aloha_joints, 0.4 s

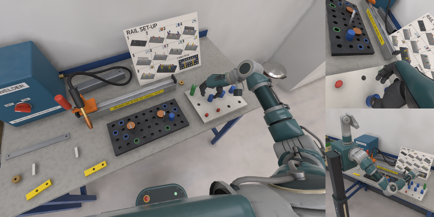R joints 19 45 -13 82 77 -74 -59, 523 -312 87, 0 -1 -100, 52 85 -1, 39, tips 15 19 125, 23 74 126, 6 74 125, -10 40 66, -22 39 60. Torso joints 846. Base. Head -9 59. Camera 120 -16 701, 50 -7 -86, -15 -99 0
[0.337, 0.791, -0.223, 1.425, 1.344, -1.290, -1.029, 0.41, 0.015, 0.019, 0.125, 0.023, 0.074, 0.126, 0.006, 0.074, 0.125, -0.010, 0.040, 0.066, -0.022, 0.039, 0.060, 0.846, 0.000, 0.000, 0.000, -0.150, 1.035]

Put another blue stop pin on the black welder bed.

[0.419, 0.761, -0.256, 1.216, 1.392, -1.340, -1.276, 0.41, 0.015, 0.019, 0.125, 0.024, 0.073, 0.126, 0.006, 0.074, 0.125, -0.010, 0.040, 0.066, -0.021, 0.039, 0.060, 0.846, 0.000, 0.000, 0.000, -0.150, 1.034]
